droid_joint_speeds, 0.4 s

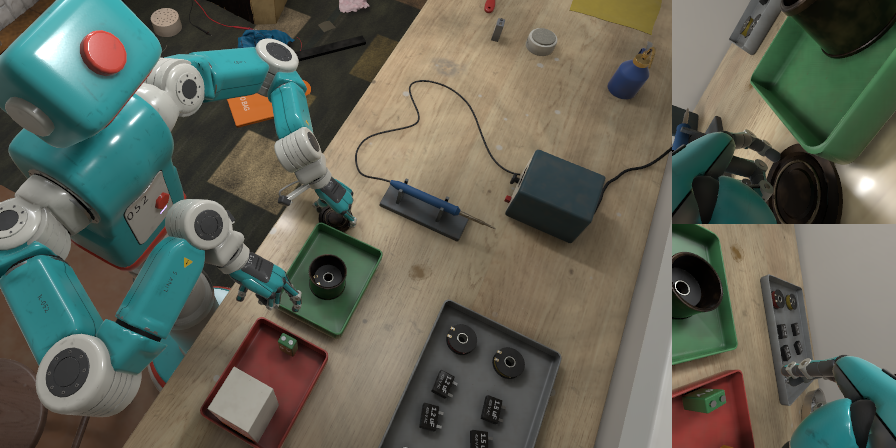R joints 97 32 -76 125 59 -102 59, 337 -51 1028, 11 -28 -95, 93 36 0, 63, tips 10 -8 81, 16 69 82, 4 70 83, -6 26 43, -14 26 39. L joints 27 64 -37 131 34 -73 54, 322 185 885, 0 0 -100, -100 2 0, 38, tips 10 3 77, 10 -63 76, 4 -29 46, -6 -26 41, -14 -26 37. Torso joints 355. Camera 524 -242 1704, -21 44 -87, 88 47 3

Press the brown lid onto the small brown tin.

[0.00, 0.00, 0.00, 0.00, 0.00, 0.00, 0.00, 0.00, 0.000, 0.000, 0.000, 0.000, 0.000, 0.000, 0.000, 0.000, 0.000, 0.000, 0.000, 0.000, 0.000, 0.000, 0.000, 0.03, 0.02, 0.02, 0.01, 0.05, -0.02, -0.01, 0.66, 0.000, 0.000, 0.000, 0.000, 0.000, 0.000, 0.000, 0.000, -0.004, 0.000, 0.000, -0.004, 0.000, 0.000, -0.004, 0.000]
